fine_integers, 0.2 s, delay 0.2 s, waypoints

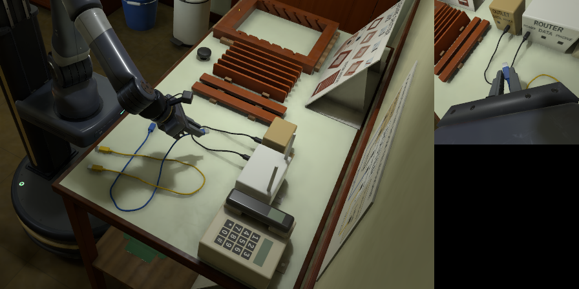R 537 -44 102, 50 51 -70, 71 -70 -1, 14. Base. Camera 864 -737 923, -23 62 -75, 88 46 10
53713,-4447,10170,-24398,-10181,-10221,1392,0,0,0

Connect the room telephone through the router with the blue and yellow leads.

55911,-5226,10185,-25540,-8264,-10839,0,46,102,3
